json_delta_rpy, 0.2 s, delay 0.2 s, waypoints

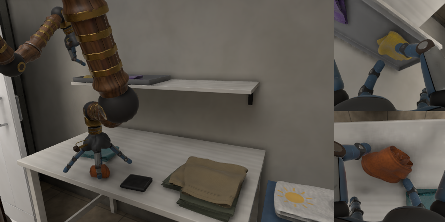R 472 103 29, 0 0 -100, 73 68 0, 107, tips 0 -64 178, 146 0 157, 0 63 179, -141 0 162. L 805 453 516, 45 -12 -89, -85 23 -47, 40, tips 0 30 179, 146 0 157, 0 -30 179, -146 0 157. Base. Camera -216 -629 545, 85 45 -25, 46 -89 -3

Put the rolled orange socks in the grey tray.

{"right": {"position": {"x": -0.7, "y": 0.0, "z": -8.2}, "rotation": {"roll": 0.4, "pitch": -0.3, "yaw": 0.1}, "grip": 0.56, "thumb": {"thumb_x": 0.0, "thumb_y": -0.3, "thumb_z": -0.1}, "index": {"index_x": -0.9, "index_y": 0.1, "index_z": 0.2}, "middle": {"middle_x": 0.0, "middle_y": 0.9, "middle_z": -0.1}, "ring": {"ring_x": -5.7, "ring_y": 0.0, "ring_z": -5.4}}, "left": {"position": {"x": 0.0, "y": 0.1, "z": 0.2}, "rotation": {"roll": 0.2, "pitch": 0.2, "yaw": -0.8}, "thumb": {"thumb_x": 0.0, "thumb_y": 0.5, "thumb_z": -0.5}, "index": {"index_x": 0.0, "index_y": 0.0, "index_z": 0.1}, "middle": {"middle_x": 0.0, "middle_y": 0.1, "middle_z": 0.0}, "ring": {"ring_x": -0.1, "ring_y": 0.0, "ring_z": 0.0}}, "base": {"forward": -0.1, "left": 0.3, "turn_left": 0.0}}
